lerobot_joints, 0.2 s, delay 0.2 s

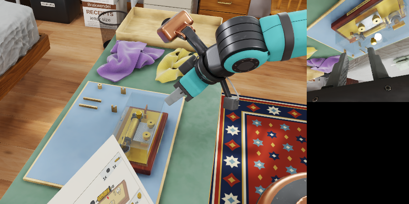R joints -20 -16 121 -26 48 47, 586 113 188, 56 -14 -82, 24 97 0, 35. Camera 429 679 662, 27 -71 -65, -93 -37 2
{"j1.pos": -19.9, "j2.pos": -15.7, "j3.pos": 120.5, "j4.pos": -25.8, "j5.pos": 47.9, "j6.pos": 46.9, "grip.pos": 32}

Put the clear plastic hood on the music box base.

{"done": true}
